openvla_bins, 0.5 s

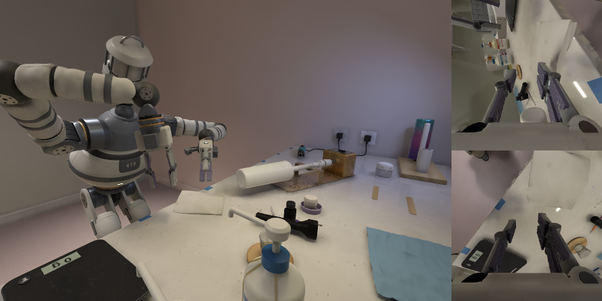R -172 83 580, 13 97 21, 99 -15 8, 41. L -71 77 741, 7 60 -80, -4 80 60, 40. Camera 337, 1 -97 -23

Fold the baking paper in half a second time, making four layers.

111 117 105 129 128 128 147 128 128 128 128 128 128 86
